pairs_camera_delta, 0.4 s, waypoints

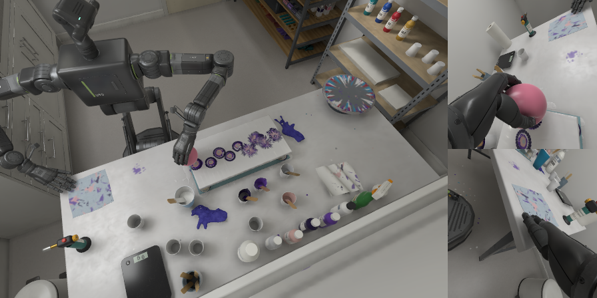R -850 162 1169, 3 49 87, 94 28 -19, 29, tips 56 104 74, 26 143 97, 4 153 102, -17 145 98, -40 123 85. L -183 21 1026, 0 47 88, 53 -75 40, 73, tips 16 -1 124, 21 -88 126, 4 -90 125, -12 -86 122, -28 -85 109. Base. Camera 1097, 0 -46 -89

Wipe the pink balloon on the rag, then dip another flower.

R: position x=-3 y=-1 z=+5 rotation rx=+1.1 ry=-1.6 rz=+0.8 grip=-15 index index_x=+0 index_y=+0 index_z=+0 middle middle_x=+1 middle_y=-11 middle_z=+11 ring ring_x=+0 ring_y=+0 ring_z=+0 little little_x=+0 little_y=+0 little_z=+0 | L: position x=+154 y=-53 z=+15 rotation rx=+0.5 ry=-10.9 rz=-20.2 grip=-15 thumb thumb_x=+0 thumb_y=-6 thumb_z=+1 index index_x=+0 index_y=+3 index_z=+1 middle middle_x=+0 middle_y=+2 middle_z=+0 ring ring_x=-1 ring_y=+2 ring_z=+0 | base forward=+0 left=+0 turn_left=+0.0
